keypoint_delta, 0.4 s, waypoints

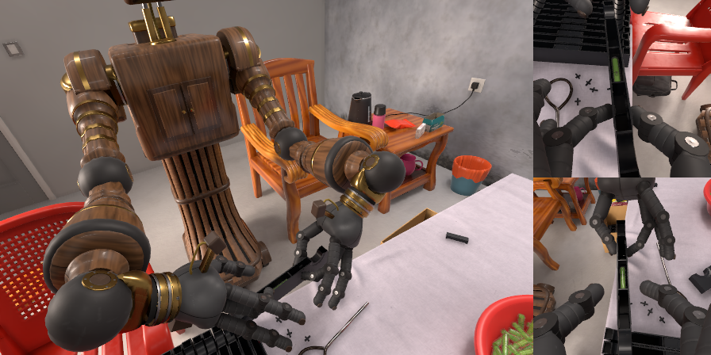R -61 382 273, 66 57 49, 60 0 -80, 36, tips 0 -28 144, 23 100 131, 0 26 146, -23 100 131. L 23 433 335, -67 66 -32, -43 0 90, 11, tips 0 14 143, 23 -78 145, 0 -14 146, -23 -78 145. Camera 528, -6 54 84, 99 11 0

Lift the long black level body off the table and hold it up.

R503505502498501503503501495t500500500i500503497m500500500r500503497 L500500500505500490496500510t500478490i500500500m500538476r500500500
